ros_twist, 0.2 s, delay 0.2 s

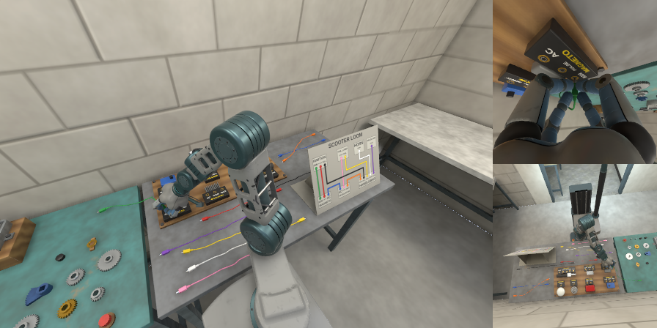R 557 215 918, 38 47 -80, -21 88 42, 17, tips 0 -16 156, 15 0 156, 0 19 157, -19 0 157. Base. Head -28 42. Camera 14 124 1555, 65 -34 -67, -46 -89 0

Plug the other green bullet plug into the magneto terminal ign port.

twist: {linear: {x: -0.011, y: -0.017, z: -0.004}, angular: {x: 0.00, y: 0.00, z: 0.00}}
gripper: {position: 0.002}
thumb: {thumb_x: 0.000, thumb_y: 0.000, thumb_z: 0.000}
index: {index_x: 0.000, index_y: 0.000, index_z: 0.000}
middle: {middle_x: 0.000, middle_y: 0.000, middle_z: 0.000}
ring: {ring_x: 0.000, ring_y: 0.000, ring_z: 0.000}
cmd_vel: {linear: {x: 0.000, y: 0.000}, angular: {z: 0.00}}
head: {pan: 0.00, tilt: 0.00}
